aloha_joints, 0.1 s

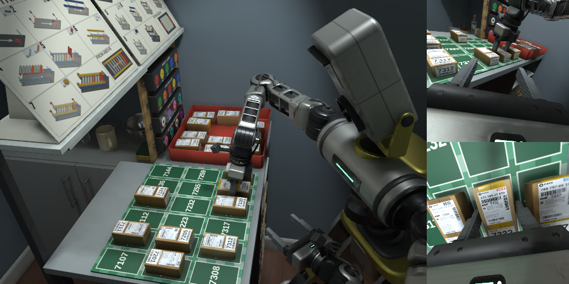R joints 98 78 -106 141 -106 83 90, 310 -280 25, 16 -8 -98, -43 -90 0, 64. L joints 67 46 -124 142 -69 -39 -67, 244 -37 79, 33 -94 0, -94 -33 0, 76. Torso joints 366. Base. Camera 546 568 783, -17 -82 -54, -97 23 -5
[1.171, 0.809, -2.157, 2.480, -1.203, -0.684, -1.171, 0.69, 1.707, 1.367, -1.854, 2.461, -1.846, 1.453, 1.563, 0.58, 0.366, 0.000, 0.000, 0.000]

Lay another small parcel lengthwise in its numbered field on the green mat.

[1.171, 0.809, -2.158, 2.481, -1.205, -0.684, -1.170, 0.69, 1.742, 1.373, -1.817, 2.467, -1.787, 1.492, 1.553, 0.58, 0.367, 0.000, 0.000, 0.000]
